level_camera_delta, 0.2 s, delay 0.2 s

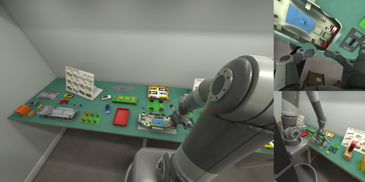R 294 698 317, 3 100 2, 95 -3 32, 27, tips 0 -27 158, 30 124 157, 0 24 160, -30 123 159. Base. Camera 812, 0 71 70, 100 0 0

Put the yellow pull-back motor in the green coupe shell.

R607511464499557497501t500500499i500500500m500500500r500502498 B500500500
